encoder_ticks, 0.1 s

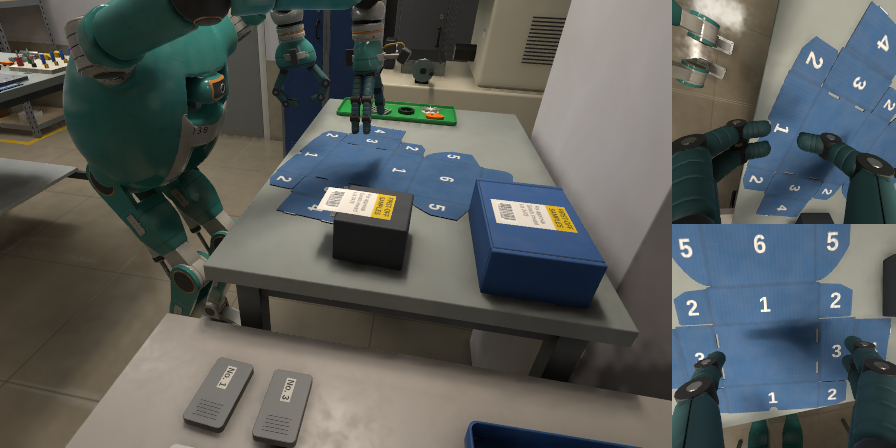R joints 134 46 -91 75 -75 86 -33, 601 -65 977, 14 -3 -99, 0 -100 3, 126, tips 0 -75 146, 12 74 147, -12 74 147. L joints 152 44 -102 113 -68 71 114, 417 6 957, 17 6 -98, 91 38 18, 25, tips 0 21 129, 12 -20 130, -12 -20 130. Torso joints 381. Base. Camera 823 -882 1246, -28 79 -54, 93 35 3
3575,2566,1014,2907,1195,3027,1672,126,0,-75,146,12,74,147,-12,74,147,3779,2554,886,3338,1274,2860,3347,25,0,21,129,12,-20,130,-12,-20,130,381,0,0,2048

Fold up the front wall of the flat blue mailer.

3568,2563,1013,2907,1193,3021,1673,126,0,-75,146,12,74,147,-12,74,147,3778,2554,886,3337,1274,2860,3346,24,0,21,129,12,-21,130,-12,-21,130,381,0,0,2048
